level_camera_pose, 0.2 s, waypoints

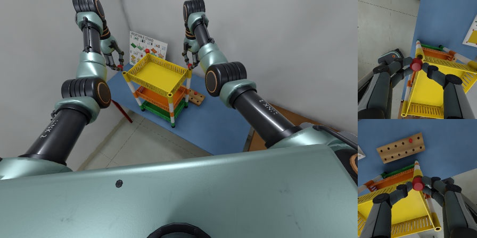R 63 461 576, 2 100 -1, 67 -3 -74, 16, tips 0 -17 145, 12 16 146, -12 17 146. L -312 436 534, 0 100 0, 34 0 94, 16, tips 0 17 144, 12 -17 146, -12 -16 145. Base. Camera 901, 0 89 45, 100 0 0
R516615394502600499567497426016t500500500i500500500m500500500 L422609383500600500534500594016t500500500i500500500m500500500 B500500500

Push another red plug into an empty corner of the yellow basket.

R516617394502600499567497426002t500527488i500477490m500476488 L422609383500600500534500594002t500473487i500525489m500524488
